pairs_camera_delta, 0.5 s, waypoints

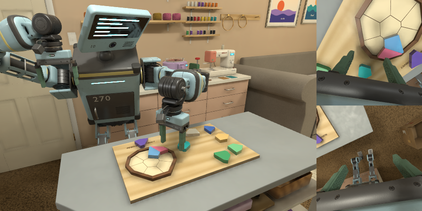R -381 -88 718, 3 94 35, -98 10 -18, 110. L 51 136 672, 3 93 36, -76 -21 62, 72. Camera 1302, -3 -94 -35

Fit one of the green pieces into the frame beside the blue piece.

R: position x=+0 y=+0 z=+0 | L: position x=+129 y=-2 z=-11 rotation rx=+1.4 ry=+40.6 rz=+15.4 grip=+4
